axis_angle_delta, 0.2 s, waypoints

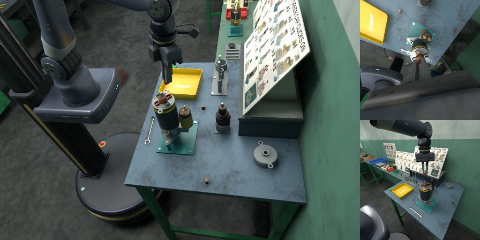R 490 -96 292, -11 -10 -99, 66 -75 0, 9. Base. Camera 705 -663 793, -22 61 -76, 97 17 -14

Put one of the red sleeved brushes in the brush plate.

position: -0.5 0.1 -1.8; rotation: -0.01 0.01 1.00 3.5; gripper: 0.6
base: 0.0 0.0 0.0
